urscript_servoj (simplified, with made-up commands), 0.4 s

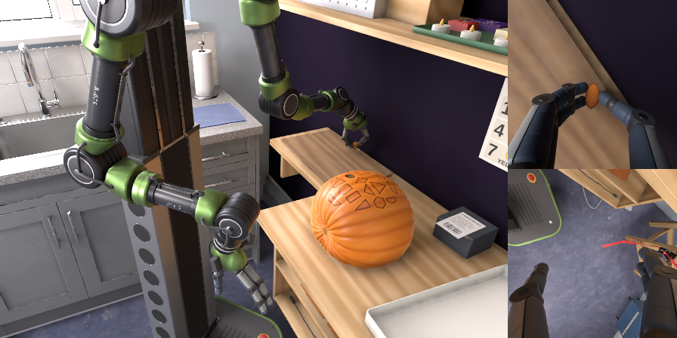R joints -7 -31 117 5 -107 16, 258 -203 67, 30 -6 -95, 94 -14 31, 126, tips 0 -75 146, 12 74 147, -12 74 147. L joints 74 10 72 43 -53 93, 284 718 52, 5 29 -95, 98 17 10, 13, tips 0 16 145, 12 -14 147, -12 -14 147. Torso joints 815. Base. Camera 571 -719 778, -40 76 -52, 89 47 -1
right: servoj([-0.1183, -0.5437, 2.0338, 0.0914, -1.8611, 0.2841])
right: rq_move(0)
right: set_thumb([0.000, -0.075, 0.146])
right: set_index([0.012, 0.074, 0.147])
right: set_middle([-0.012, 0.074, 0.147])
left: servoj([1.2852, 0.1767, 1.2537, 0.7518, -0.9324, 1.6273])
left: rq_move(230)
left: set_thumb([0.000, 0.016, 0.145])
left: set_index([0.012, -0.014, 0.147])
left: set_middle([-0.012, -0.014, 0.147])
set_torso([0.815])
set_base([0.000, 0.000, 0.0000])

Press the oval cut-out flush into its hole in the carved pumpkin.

left: servoj([1.2852, 0.1660, 1.3153, 0.7269, -0.9708, 1.6709])
left: rq_move(255)
left: set_thumb([0.000, 0.007, 0.142])
left: set_index([0.012, -0.008, 0.144])
left: set_middle([-0.012, -0.007, 0.144])
